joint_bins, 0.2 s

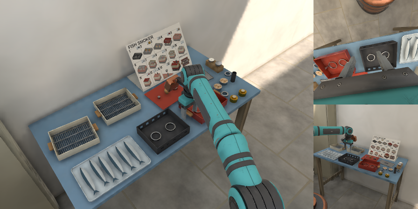R joints 10 -4 98 1 86 -28, 604 -96 1018, 0 1 -100, -30 95 1, 62. Base. Camera -123 334 1933, 66 -24 -72, -38 -92 -3

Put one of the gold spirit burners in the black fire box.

141 138 122 128 125 93 144 128 128 128
